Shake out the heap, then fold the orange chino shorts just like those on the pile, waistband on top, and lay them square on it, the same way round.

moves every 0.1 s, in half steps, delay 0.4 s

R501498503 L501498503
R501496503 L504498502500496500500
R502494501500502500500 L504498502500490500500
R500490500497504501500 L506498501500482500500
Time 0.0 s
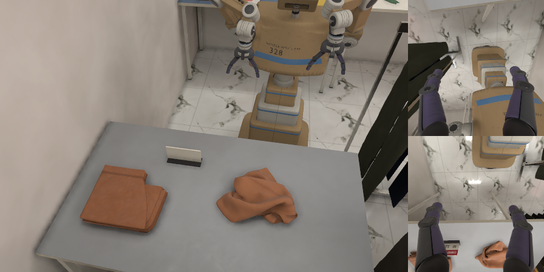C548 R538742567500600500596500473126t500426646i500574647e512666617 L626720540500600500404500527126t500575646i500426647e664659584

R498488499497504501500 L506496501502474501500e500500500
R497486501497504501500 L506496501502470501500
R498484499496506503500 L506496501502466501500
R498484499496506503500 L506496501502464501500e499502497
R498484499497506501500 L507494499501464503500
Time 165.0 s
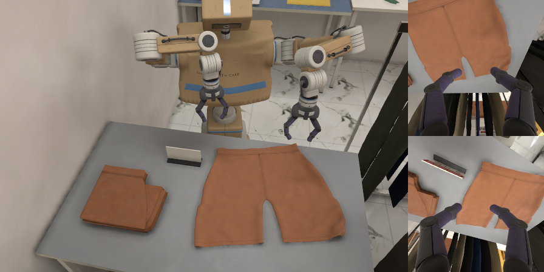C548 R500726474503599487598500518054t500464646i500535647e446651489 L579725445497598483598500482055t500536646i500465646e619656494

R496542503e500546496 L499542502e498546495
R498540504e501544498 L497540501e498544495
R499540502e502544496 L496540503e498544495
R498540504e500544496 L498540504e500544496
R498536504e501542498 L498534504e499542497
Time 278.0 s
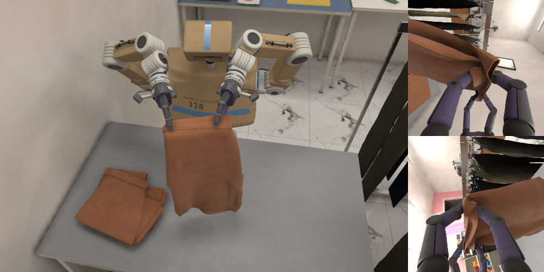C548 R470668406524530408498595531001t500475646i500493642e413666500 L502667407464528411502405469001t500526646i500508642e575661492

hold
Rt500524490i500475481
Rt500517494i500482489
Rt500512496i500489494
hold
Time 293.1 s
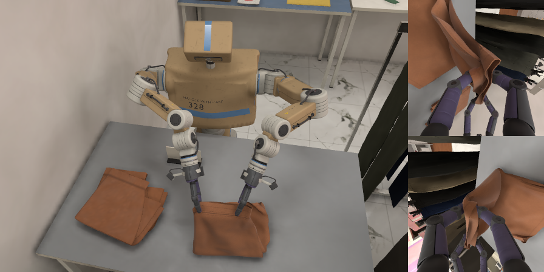C548 R487747388519569430508570571001t500475646i500493643e436689478 L519747385458567439492430429001t500526646i500508642e591698463

R498532546520500497500 L503532547520500497500
R498532546520500497500 L502532548520500497500
R498532546521500499500 L503532547520500497500
R500532547521500499500 L503534547522500498500
R500534547522500498500 L503534547522500498500
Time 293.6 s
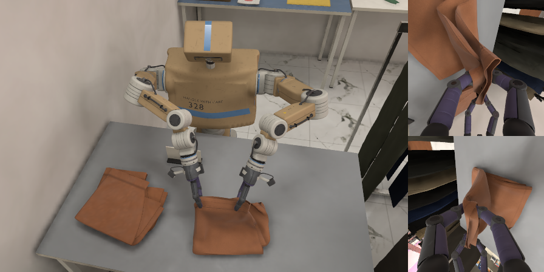C548 R487756399522580444509556582001t500476646i500493643e433690477 L520756396460578451491444418001t500526646i500508642e591698463

R499534545520500497500 L503534547522500498500e497506496
R499536545520500497500 L503536547520500497500
R499536545519500498500 L503536547519500498500
R500540543517500498500 L504538545517500498500
R500538543517500498500 L505538543517500498500
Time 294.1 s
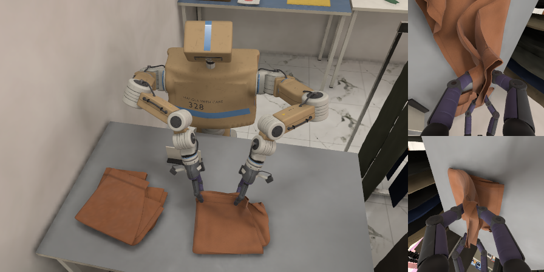C548 R488765411523588458509541591001t500476645i500493643e431691476 L520765407462586465490459409001t500526646i500508642e592700462

R500540543517500498500 L505540543517500498500
R499538540514500498500 L504540540515500497500
R500540538514500498500 L505538539514500498500
R500534534513500498500 L504534536514500498500
R499528529512500499500 L502528530512500499500
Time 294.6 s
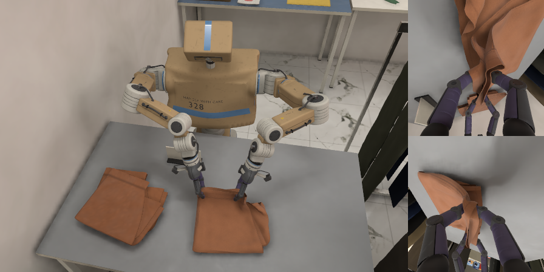C548 R488775421524593472510526596001t500476645i500493643e428695474 L521775418463590479490473404001t500526645i500508642e593703462

R499520520507500499500 L501520523508500497500
R498512512505500498500 L502510514
L501504507
hold
hold
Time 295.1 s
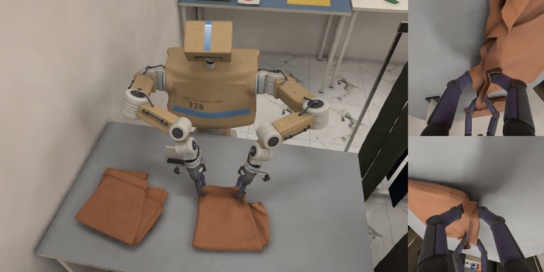C548 R489784430525595482510516598001t500476645i500493643e427700472 L522784426464593489489484402001t500526645i500508642e594708460

R498500504496500500500 L500500504498498499500
R497504505493500501500 L502504505496498500500
R497510505490500502500 L501510507490500502500
R499514506487500502500 L501514507486500502500
R498516508486500502500 L501516507486500502500
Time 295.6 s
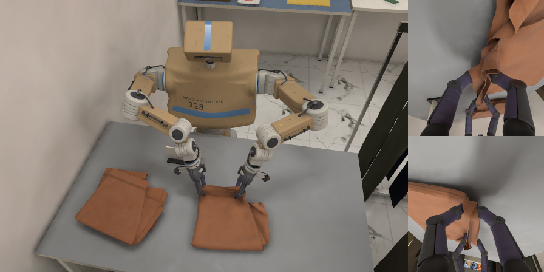C548 R489785431526595484510514598001t500476645i500493643e427702472 L522786427464593490489485402001t500526645i500508642e594709460

R498514508484500501500 L501514507486500502500
R496512507487500500500 L501510507488500501500
R497508505491500500500 L501508507491500500500
hold
hold
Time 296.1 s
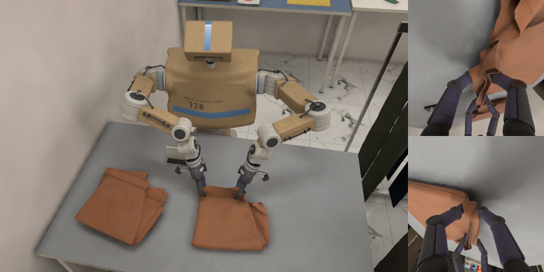C548 R489789431524593474510524597001t500476645i500493643e426702471 L522789428463591481490476404001t500526645i500508642e596711461

R496498503
hold
Rt500526489 Lt500474489i500527478
Rt500517494i500487490 Lt500483494i500511490
Rt500498499i500521503 Lt500501499i500478503
Rt500485500i500544504 Lt500514501i500460505
Rt500481501i500544504 Lt500518501i500452504
Rt500483501i500538501 Li500461501
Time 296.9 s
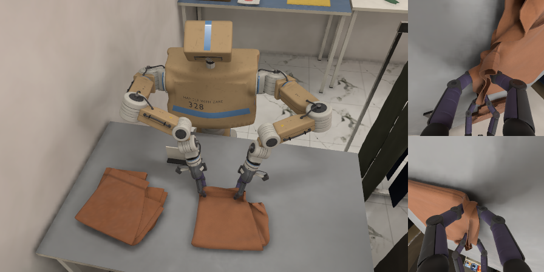C548 R489790432524592469510529595001t500476646i500493643e426703471 L522791429463590476490471405001t500526645i500508642e598713461

Rt500493500i500517499 Lt500506500i500481499
Rt500499500 Li500492500
Ri500504500 Li500495501
hold
Li500495501
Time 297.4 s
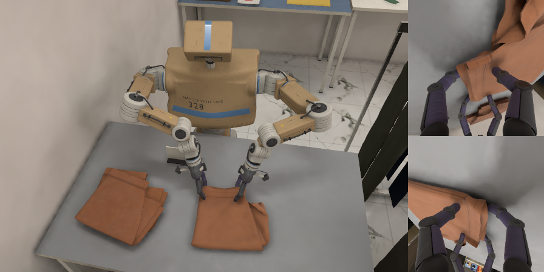C548 R489791432524592469510529595059t500459646i500535647e425703471 L522791429463590476490471405058t500541646i500466647e598713461

hold
Ri500504501 Li500494501
R500498504 L497498505
R501490512 L499492515
R501480516i500505501 L501482523i500494501
R499466515499502502500i500502500 L501468521498498499500e502476505
R496456512498502504500i500499500 L500458513497498496500i500502500
R492448507499502506500i500497499 L499450506
R487444504498502508500 L498446504498498495500i500504499
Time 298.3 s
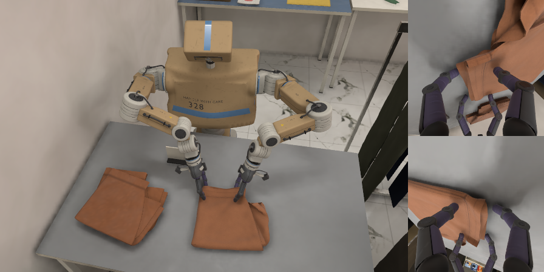C548 R489790433524592470510529595067t500458646i500541647e425703471 L522790429463590477490471405067t500542646i500458647e598713461

R485440503499504511500e512456520 L500444500497498494500
R481436502499504511500e510454523 L501442498497498494500
R478434500498502508500e506458523 L504442497497498494500
R475434496498502508500 L505442496497498494500
R471432492498502508500 L505440491497498494500
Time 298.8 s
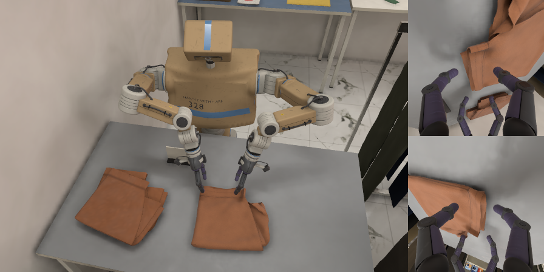C548 R488779435520592468510531595067t500458646i500541647e426695474 L523780432465590475490470405068t500542646i500458647e598705463

R467432490499504511500 L506440488497498494500
R465432484500504509500 L508442484497498492500
R468436483498502508500 L508446484497498494500
R470446484499502506500 L507456486497498496500e489472512
R475458487499502506500 L506466489497500496500e491472513
